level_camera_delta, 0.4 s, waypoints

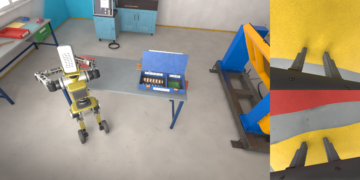R -776 1373 1647, 0 100 0, 99 0 -17, 40. L -814 1373 1429, 0 100 0, 99 0 -16, 40. Base. Camera 1386, 2 73 68, 100 -2 0

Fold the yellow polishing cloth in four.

R500501500500500500490 L500502500501500501490 B500500500
